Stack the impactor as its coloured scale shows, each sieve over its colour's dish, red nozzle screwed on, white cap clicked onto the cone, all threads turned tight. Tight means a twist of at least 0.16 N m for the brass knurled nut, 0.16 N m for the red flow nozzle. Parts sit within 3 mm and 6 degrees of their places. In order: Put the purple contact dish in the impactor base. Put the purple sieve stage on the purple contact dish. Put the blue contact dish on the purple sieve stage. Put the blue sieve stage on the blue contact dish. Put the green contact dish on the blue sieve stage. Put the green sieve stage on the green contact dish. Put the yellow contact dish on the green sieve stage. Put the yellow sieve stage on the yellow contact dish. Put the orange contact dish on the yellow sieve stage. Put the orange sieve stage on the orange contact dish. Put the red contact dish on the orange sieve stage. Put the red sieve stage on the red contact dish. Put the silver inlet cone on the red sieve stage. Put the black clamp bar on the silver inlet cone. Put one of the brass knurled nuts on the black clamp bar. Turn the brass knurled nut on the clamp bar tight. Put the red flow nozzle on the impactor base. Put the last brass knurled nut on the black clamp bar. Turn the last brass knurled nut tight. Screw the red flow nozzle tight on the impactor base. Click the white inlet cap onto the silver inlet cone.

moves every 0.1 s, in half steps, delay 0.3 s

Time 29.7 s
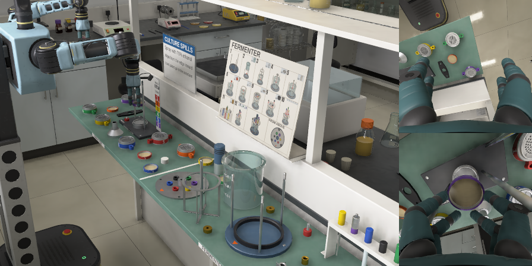C524 R424700784499600499515499401052t519467631i519535631m481517629r481483628e427614713 L356649857500600500479500598112t519566631i519434631m481434631r481566631e281611853

R499560496t500513497i500480496m500491497r500509497
R499540499t500517496i500474494m500486496r500514496
R500524497
R500516497t500513498i500477495m500496499r500504499
Rt500510499i500482497m500505502r500495502
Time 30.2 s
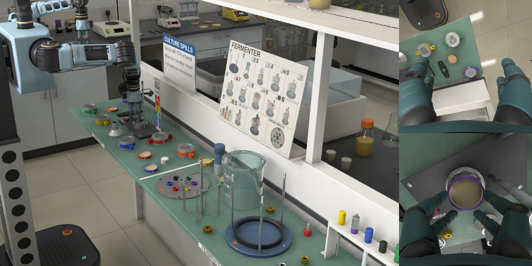C524 R424717784500600499515499401052t519467631i519535631m481520629r481480629e425624717 L356649857500600500479500598112t519566631i519434631m481434631r481566631e281610853

R499504496t500507499i500486498m500510503r500490503
Rt500506500i500489499m500511503r500489503
Rt500505500i500491499m500510502r500490502
Rt500507500i500489499m500504501r500496501
Rt500507499m500499500r500501500 L501500499t500494500i500506500m500506500r500494500
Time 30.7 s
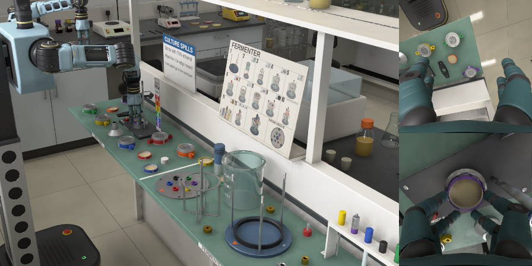C524 R424719784500600500515500401052t519467631i519535631m481519629r481481629e425626718 L356649857500600500479500598112t519566631i519434631m481434631r481566631e281610853

Rt500502500i500496500 L508510500t500488500i500512500m500512500r500488500
R500500497t500499500i500501500m500499500r500501500 L520524506t500488500i500512500m500512500r500488500
Rt500496500i500503500m500502500r500498500 L538550513500496500500t500489500i500511500m500511500r500489500
R500498497t500495500i500505500m500505500r500495500 L554572520500492497500t500498500i500501500m500501500r500499500
R500496497t500491500i500509500m500516501r500484501 L572594527501486496500t500490500i500515501m500515501r500485501
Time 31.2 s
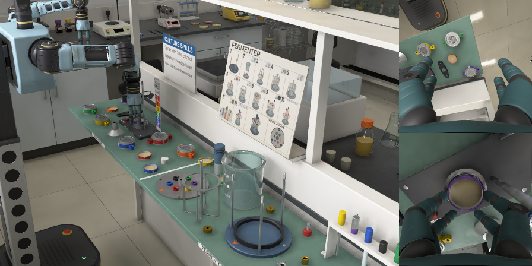C524 R424719784500600500515500401054t519466631i519536631m481523630r481477630e425626718 L357650857500600500478500598100t519557631i519442631m481442631r481558631e282610853

R500492497t500492500i500506500m500515501r500485501 L582610531500482494500t500496500i500504500m500504500r500496500
R497478497t500498500i500501500 L588620534501478493500
R497460497t500502500i500498500m500506500r500494500 L591624534501476493500t500494500i500507500m500507500r500493500
R499426499i500497500 L592624535500476492500t500482499i500525498m500525498r500475498
R500396497 L592622535501476490500t500496500i500507500m500506500r500493500e606532496
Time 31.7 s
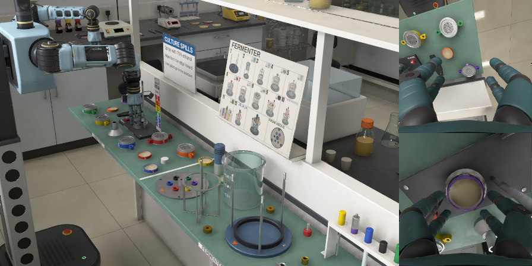C524 R424719784500600500515500401071t519456631i519543631m481536631r481464631e425626718 L370667863501600499471501596077t519546631i519454632m481454632r481546632e291610855

R500364497 L592622535501476490500t500507500i500493499m500493499r500507499e612540487
R500346497m500501500 L589622535503476492500t500512500
R499336496 L582616531501480493500
R499332496 L572606527501484493500
R500332489499502501500 L552584518m500498500
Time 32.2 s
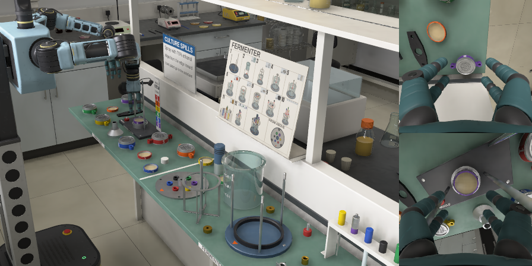C524 R424700784500600500515500401066t519459631i519541631m481540631r481460631e427617714 L389693871505600499455503589067t519543632i519460632m481460632r481540632e312616855

R503338475499506501500e491426463 L533562510
R513364436499510501500 L516534504
R522396398499514501500
R532440363499518501500 L501502496
R538478343499520501500
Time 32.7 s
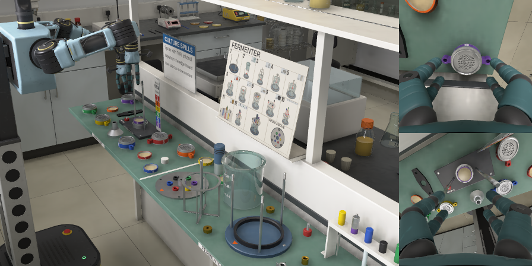C524 R425667782500600501513500401066t519459631i519541631m481540631r481460631e426601707 L401712876508600499448505585077t519547631i519454631m481453631r481546631e330628849

R538514337499522501500
R538540340499522501500
R535562349497524500500e480542364
R532580357497524500500e473550377
R531594361497526500500e466558387
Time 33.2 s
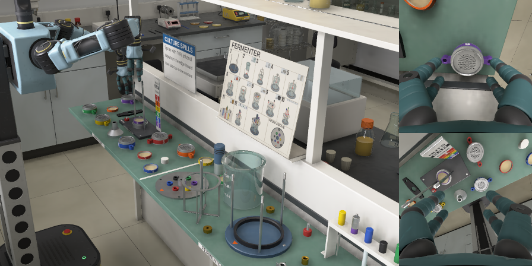C524 R432658754500600501500501400066t519459631i519541631m481540631r481460631e428596681 L402713875508600500448505585077t519547631i519454631m481453631r481546631e332629848

R528600364499526501500e459564394
R529602366499526501500
R529602366497526500500
R529602366499524499500
R528604364499524499500
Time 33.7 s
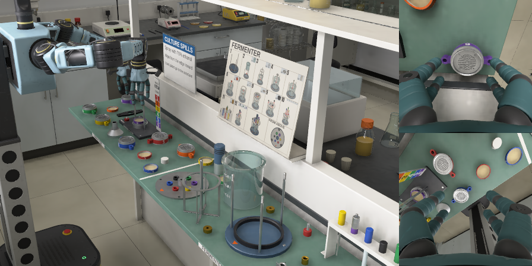C524 R439675726500600501483501402066t519459631i519541631m481540631r481460631e422607654 L402713876509600500448505585077t519547631i519454631m481453631r481546631e332629848

R529604366499522499500
R528602367497520500500
R525598376497518500500
R522592390497514497500
R515578419497510497500
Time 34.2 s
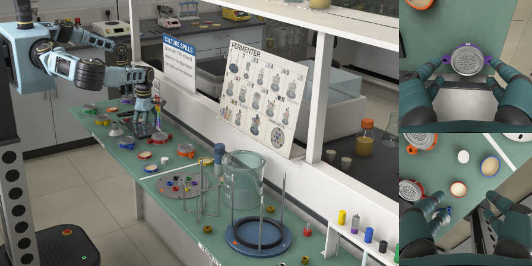C524 R446696699499600501466501406066t519459631i519541631m481540631r481460631e409620636 L402713875509600500448504585077t519547631i519454631m481453631r481546631e332629848

R510560448
R504536473
hold
hold
hold
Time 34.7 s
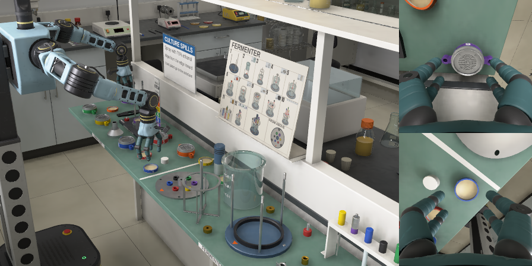C524 R450713681500600501459500409066t519459631i519541631m481540631r481460631e403623631 L402713875509600500448504585077t519547631i519454631m481453631r481546631e332629848

hold
hold
R497500500 L497500500
R497498503 L496500504
hold
R497498503
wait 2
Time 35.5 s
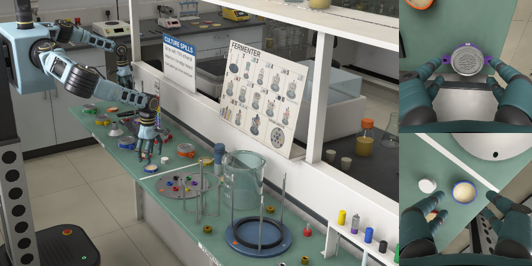C524 R450715680500600500459500409066t519459631i519541631m481540631r481460631e403623631 L402714876508600500448504585077t519547631i519454631m481453631r481546631e332629848

hold
L500506500500498500500
L500514500
L501528501
L501536501
L503544500
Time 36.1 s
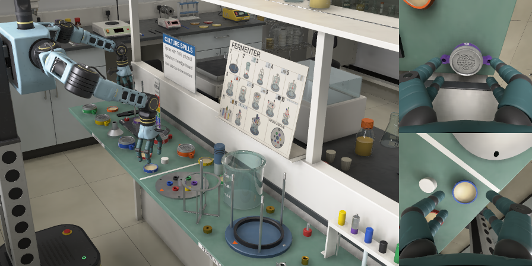C524 R450715680500600500459500409066t519459631i519541631m481540631r481460631e403623632 L402714876508600500447504585077t519547631i519454631m481453631r481546631e332630848

L503546500
L501540499
L499530499
L499516499
hold
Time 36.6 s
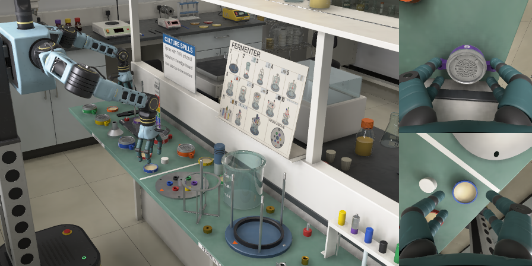C524 R450715680500600500459500409066t519459631i519541631m481540631r481460631e403623632 L403722876508600500447505585077t519547631i519454631m481453631r481546631e336635844

hold
hold
Rm500499500r500501500 L497500500t500495500i500505500m500505500r500495500
Rt500504500i500494500m500493500r500507500
Rt500503500i500497500m500498500r500502500 Lt500495500i500505500r500495500
Rt500505500i500492500m500492500r500508500 L497500500t500495500i500505500m500505500r500495500
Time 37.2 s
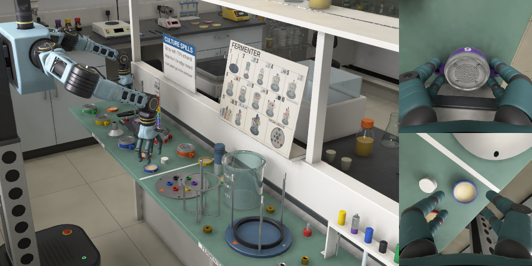C524 R450715680500600500459500409066t519459631i519541631m481540631r481460631e403623632 L403725876508600500447504585077t519547631i519454631m481453631r481546631e338638842

Rt500501500i500501500m500501500r500498500 Lt500495500i500505500m500505500r500495500
Ri500501500r500498500 Lt500495500i500505500m500505500r500495500
Rt500499500 Lt500501500i500501500m500505500r500495500
Rt500499500 Lt500498500i500503500m500503500r500497500
Lt500492499i500512499m500511499r500489499
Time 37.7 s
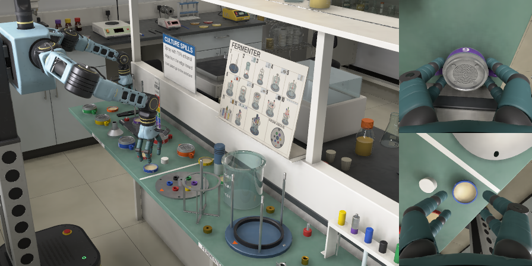C524 R450715680500600500459500409057t519463631i519536631m481535631r481465631e403623632 L403726876508600500447504585064t519540631i519460631m481460631r481539631e338638842

L496496499t500486498i500520497m500518497r500482497
L497482497t500486498i500522497m500521497r500479497
L500462492
L504432476m500520497r500480497
L510408453
L518388428
L527378408
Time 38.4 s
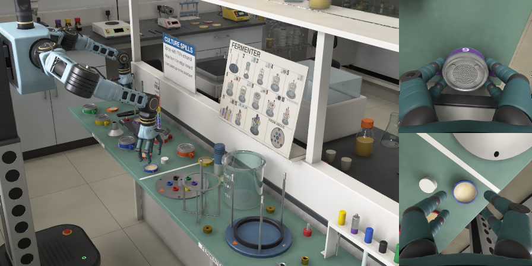C524 R450715680500600500459500409059t519462631i519537631m481537631r481462631e403623632 L404724876508600500447504585060t519538631i519462631m481463631r481537631e337637843

L530376397
L532376391
L534376390499502501500
L534376390
L534376390e530438476
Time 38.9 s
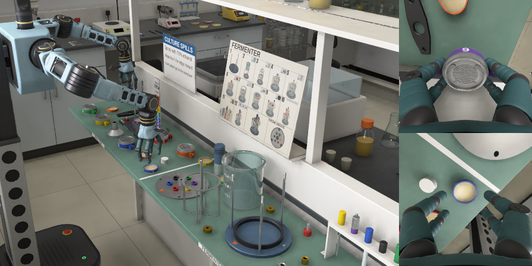C524 R450715680500600500459500409059t519462631i519537631m481537631r481462631e403623632 L408702862509600501447504585060t519538631i519462631m481463631r481537631e332622849

L532376388499502499500
L534378387
L534382384
L538394377499502501500
R497498500 L541414366
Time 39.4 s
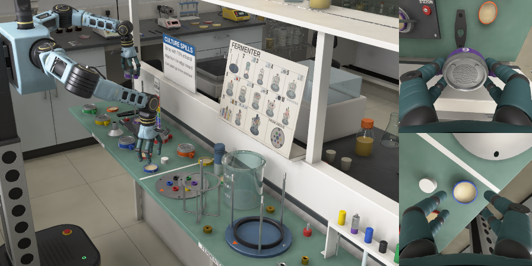C524 R450715680500600500459500409059t519462631i519537631m481537631r481462631e403624632 L416677840509600501448504585060t519538631i519462631m481463631r481537631e335609846

L544442354
L546466349
L544488354499502499500
L538500368
L528512401
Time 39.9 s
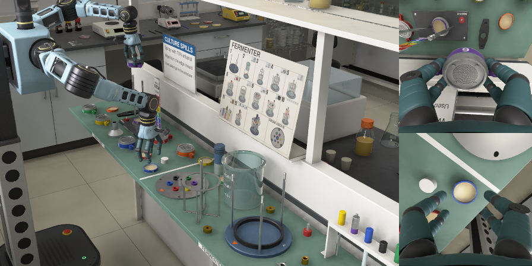C524 R450715680500600500459500409059t519462631i519537631m481537631r481462631e403624632 L425657814508600500448504586060t519538631i519462631m481463631r481537631e346600835

L517518432
L507514465
hold
L497502497
L497500500
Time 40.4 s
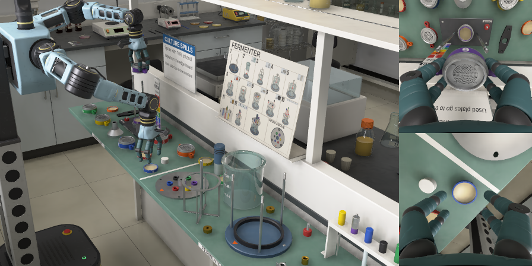C524 R450715680500600500459500409059t519462631i519537631m481537631r481462631e403624631 L433657788508600500449504586060t519538631i519462631m481463631r481537631e358600820

hold
hold
R497506500 L484504496
R497514500 L472512492
R497528500 L472524492
R497538500 L477532494
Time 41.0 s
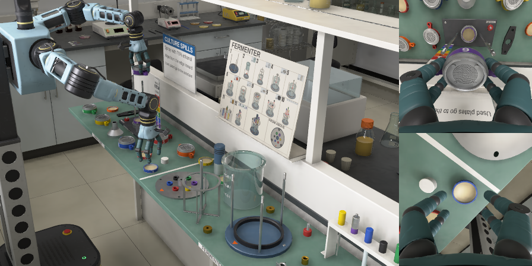C524 R450715680500600500459500409059t519462631i519537631m481537631r481462631e403624631 L433658786509600500449505586060t519538631i519462631m481463631r481537631e359601819

R497544500 L487532499
R499546501 L493532499
R499540501 L494540500
R497530500e514510514 L496556501
R496516501 L497576500e510530496
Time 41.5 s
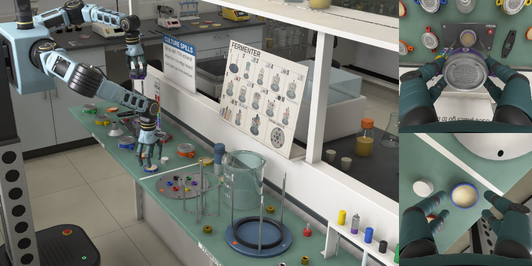C524 R450721680500600500459500409059t519462631i519537631m481537631r481462631e406623634 L430663785509600500449505586060t519538631i519462631m481463631r481537631e357602822

L497592500
L497598500
L497604500
L497604500
L497604500
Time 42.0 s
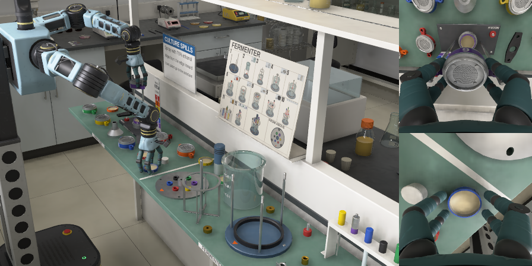C524 R450727680500600500459500409059t519462631i519537631m481537631r481462631e409624636 L429676785509600500449505586060t519538631i519462631m481463631r481537631e358607822

L496602501
L496602501
L497598500
L497592500
L497572500
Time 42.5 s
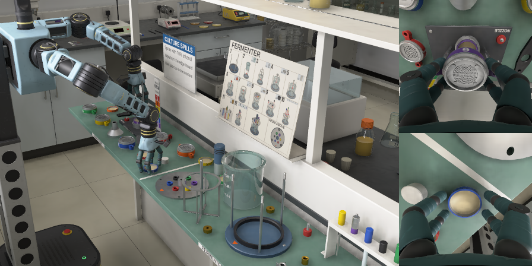C524 R450727680500600500459500409059t519462631i519537631m481537631r481462631e409624636 L429698785508600500449504586060t519538631i519462631m481463631r481537631e361618820

L496552501
L497532500
L497520500
L497512500
hold
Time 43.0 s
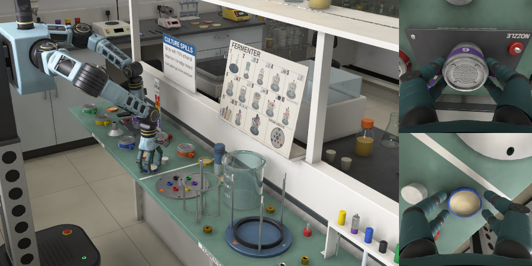C524 R450727680500600500459500409059t519462631i519537631m481537631r481462631e409624636 L429716785508600500449505586060t519538631i519462631m481463631r481537631e362628816

hold
hold
R499500501t500505500i500495500m500495500r500505500 Lt500493500i500511499m500510499r500490499
L496498501t500500501i500500501m500499500r500501500
R497500500t500505500m500495500r500505500 Lt500502500i500498500m500498500r500502500
R497500500t500505500i500495500m500495500r500505500 L496494501t500504500i500496500m500496500r500504500
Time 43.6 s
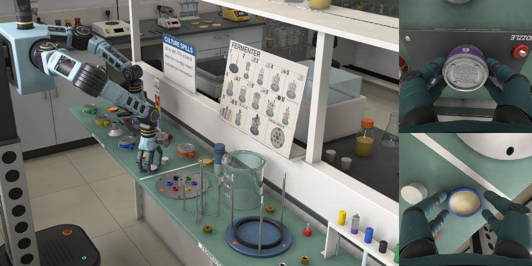C524 R450727680500600500459500409059t519462631i519537631m481537631r481462631e409624636 L429718785509600500449504586060t519538631i519462631m481463631r481537631e362630815

Rt500505500i500495500m500495500r500505500 L496482501t500509500i500492500m500491500r500509500
Rt500505500i500495500m500495500r500505500 L494462500i500491500m500491500r500509500
Rt500501500i500499500m500499500r500505500 L492432500t500505500i500495500m500494500r500506500
Rt500505499i500492498m500493499r500507499 L490404501t500501500m500498500
Rt500510498i500484496m500485497r500514497 L487374501i500501500
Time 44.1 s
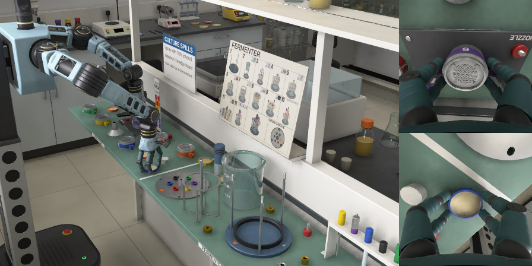C524 R450727680500600500459500409046t519470631i519531631m481531631r481469631e409624637 L429718785509600500449504586069t519543631i519457631m481458631r481541631e362629816

R497496500t500514496i500478494m500478494r500520495 L484356501
R497482503r500520494 L483344500
R494464508 L479340499
R490438524500502500500 L473338499501502501500
R483416545 L463338506503508500500
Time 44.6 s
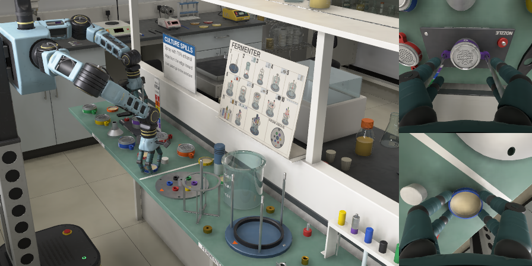C524 R451727680500600500459500409041t519472631i519529631m481529631r481471631e409624637 L428698785509600500449505586079t519548631i519453631m481453631r481547631e360617822

R480398574500504500500 L442358524504524501500
R479394598500506500500 L422386547504540504500
R478394613500508500500 L398426571504554507500
R476394620500508500500 L383458586504562507500
R472392622501508501500e552482549 L370480594504568507500
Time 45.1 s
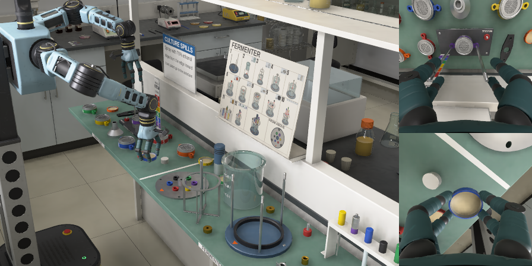C524 R449715687500600500458500409040t519473631i519529631m481529631r481472631e407623634 L422665786509600500454504589078t519547631i519453631m481453631r481548631e353601827

R472392622501510501500e554478559 L367488594504572507500e380506578
R472394619501510501500 L364492594503572508500e374516570
R472394619500510500500 L369494592503570508500e371520558
R473394620500510500500 L377496587501560510500e374526547
R473394620500510500500 L388498578501550507500e384528531
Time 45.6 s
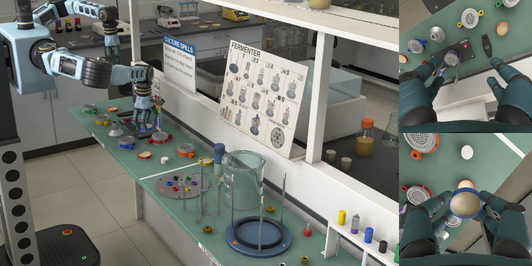C524 R444693711500600500452500412040t519473631i519529631m481529631r481472631e415619642 L400655803506600500495500600078t519547631i519453631m481453631r481548631e332598844

R472398622501510501500 L412498560501536507500
R472402625501510501500 L438498543500524506500
R471416632501510501500 L463498523
R469434639501508501500 L483500511
R469458647503508500500
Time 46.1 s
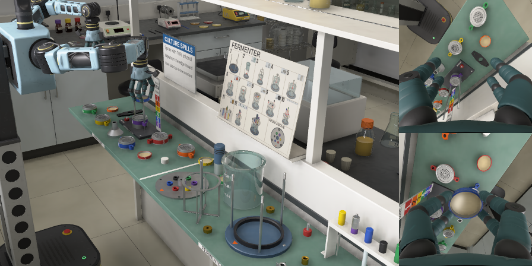C524 R439671736500600500446500416040t519473631i519529631m481529631r481472631e426611660 L376654820502600500535499594078t519547631i519453631m481453631r481548631e306602854

R466478650501508499500
R468494643501506499500
R469504627
R478514596
R486520562
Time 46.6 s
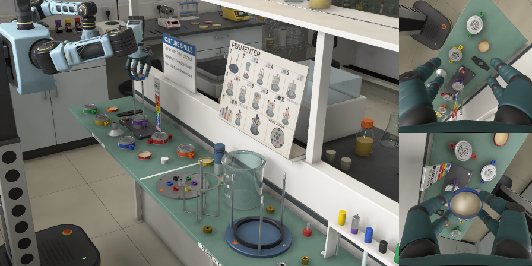C524 R433658765499600500440499420040t519473631i519529631m481529631r481472631e430604688 L371654823500600500540500591078t519547631i519453631m481453631r481548631e301604854

R493518530
R499510510
hold
L499498496
hold
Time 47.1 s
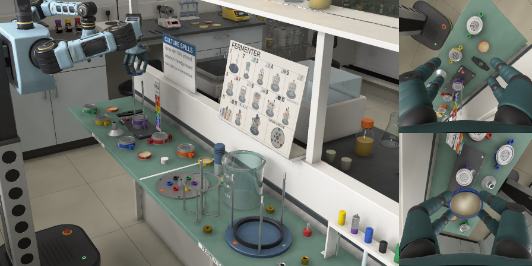C524 R428661784500600499439499421040t519473631i519529631m481529631r481472631e427605708 L371654823500600500540500592078t519547631i519453631m481453631r481548631e301604854

hold
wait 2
R501500493 L501498496
hold
hold
L499500496
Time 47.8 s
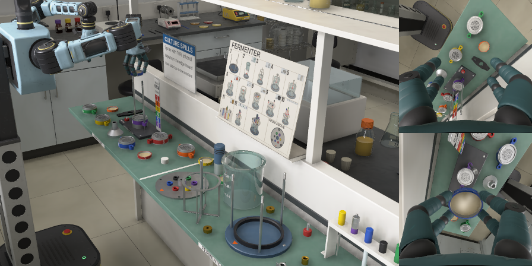C524 R429661785500600500439500420040t519473631i519529631m481529631r481472631e427605708 L371654823500600500540500592078t519547631i519453631m481453631r481548631e301604854

hold
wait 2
R499514499
R500534500
R500562500e503522506
R499584499e504532507
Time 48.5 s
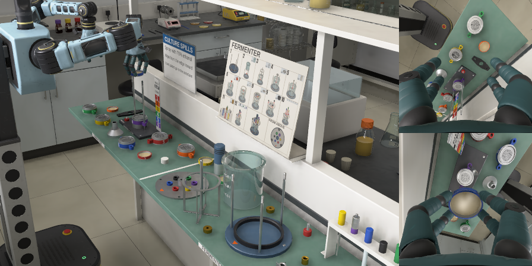C524 R429661784500600500439500420040t519473631i519529631m481529631r481472631e427605708 L371654823500600500540500592078t519547631i519453631m481453631r481548631e302604854

R497598497e504540507
R497604497e503544508
R499604496
R499606496
R500606497
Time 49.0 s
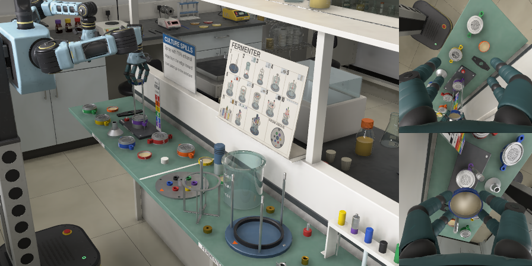C524 R429674785500600500439500420040t519473631i519529631m481529631r481472631e428610709 L371654823500600500540500592078t519547631i519453631m481453631r481548631e302603854

R499606496
R497602497
R497594497
R499574499t499511498i501480495m501479494r501519495
R499554499
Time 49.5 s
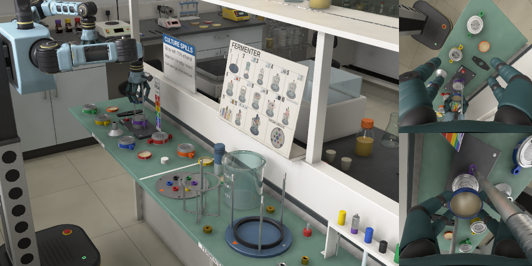C524 R429696785500600500439500421040t519473631i519529631m481529631r481472631e428620711 L371654823500600500540500592078t519547631i519453631m481453631r481548631e302604854

R500534497i501480495m501479494r501519495
R500522497i501480495m501480494r501519495
R499512496i501480494m501480494r501519494
Ri501480494m501480494r501519494
Ri501480494m501480494r501519494
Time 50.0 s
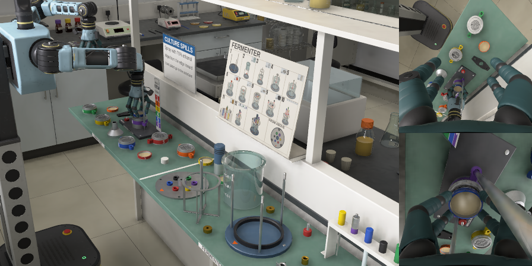C524 R429711785500600500439500420040t519472631i519529631m481529631r481472631e426628714 L371654823500600500540500592078t519547631i519453631m481453631r481548631e302604854

Ri501481495m501480494r501519494
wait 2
R500498497t500506499i501490498m501490498r501510498
Rt500499500i500499500m500501500r500500501
R500496497t500498500i500502500m500502500r500498500
R499492499t500496500i500504500m500504500r500496500
R499480499t500491500i500508500m500508500r500492500
R499460499t500491500i500509500m500509500r500491500
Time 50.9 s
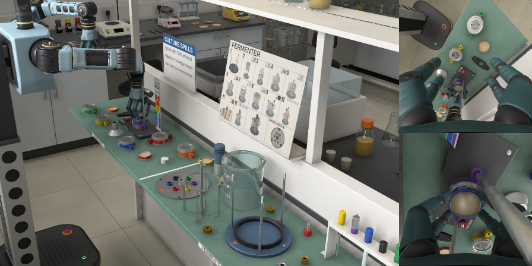C524 R429713785500600500439500421043t519471631i519530631m481530631r481470631e426628714 L371654823500600500540500592078t519547631i519453631m481453631r481548631e302604854

R500426497t500495500i500506500m500505500r500495500
R500392497i500502500
R499362493
R497346486
R494338469
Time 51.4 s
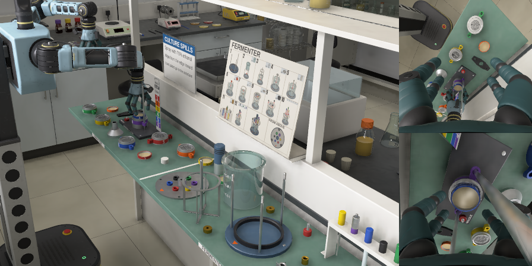C524 R429705785500600500439500421061t519462631i519538631m481538631r481462631e427626712 L371654823500600500540500592078t519547631i519453631m481453631r481548631e302604854

R494340449e507422442
R493346428e506426424
R491356410e503436409
R488372390e498448397
R487392371e494462381
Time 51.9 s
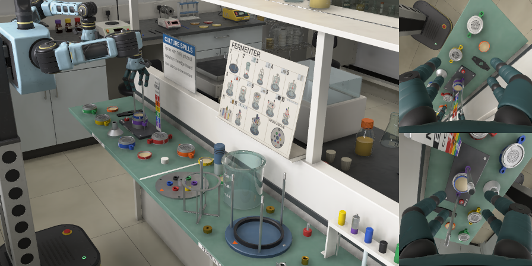C524 R429674780501600501439501421060t519462631i519538631m481538631r481462631e429611704 L371654823500600500540500592078t519547631i519453631m481453631r481548631e302604854

R486422353e487480366
R484452343
R484484343
R484506357
R488522393
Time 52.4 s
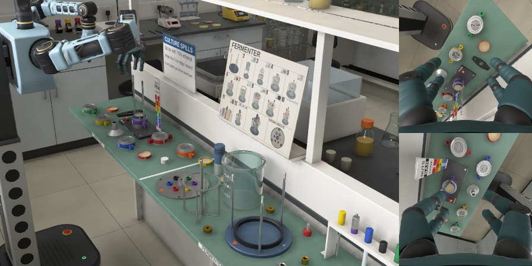C524 R426651756501600501439502420060t519462631i519538631m481538631r481462631e429600681 L371654823500600500540500592078t519547631i519453631m481453631r481548631e302604854

R491528432
R494524466
hold
hold
hold
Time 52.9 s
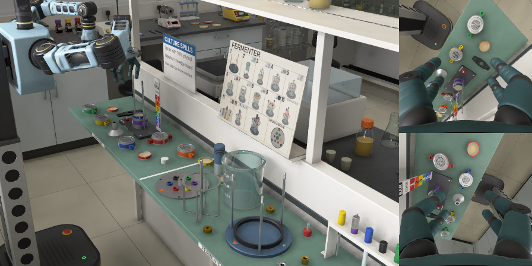C524 R424653732500600501439501420060t519462631i519538631m481538631r481462631e423606656 L371654822500600500540500592078t519547631i519453631m481453631r481548631e302604854

R497500497500502500500
hold
hold
R499498499
hold
hold
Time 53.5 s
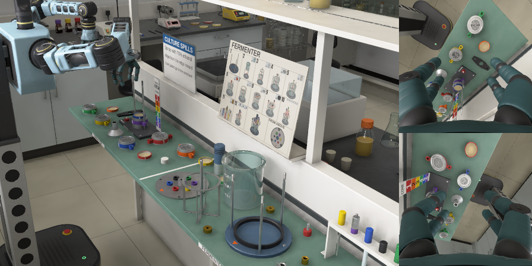C524 R424654731500600500439500421060t519462631i519538631m481538631r481462631e422607655 L371654822500600500540500592078t519547631i519453631m481453631r481548631e302604854

R499498501
hold
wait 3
B501493500
B501481499
B502468498
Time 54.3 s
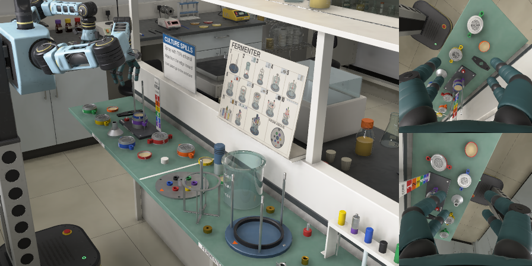C524 R424654731500600500439500421060t519462631i519538631m481538631r481462631e422607655 L371654822500600500540500592078t519547631i519453631m481453631r481548631e302604854

B503456496
B504447496
B504442496
B504441496
B504442495
